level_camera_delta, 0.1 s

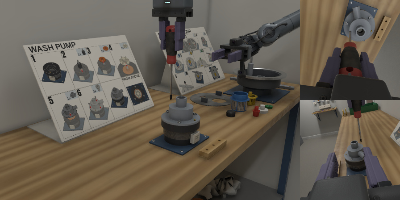R 235 158 941, -64 6 -77, -77 0 64, 46. L 58 100 784, 0 100 -1, 84 -1 -55, 33. Base. Camera 374, 0 31 95, 100 0 0

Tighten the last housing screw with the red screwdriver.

R500500500500500500500 L497507511500447500467 B500500500
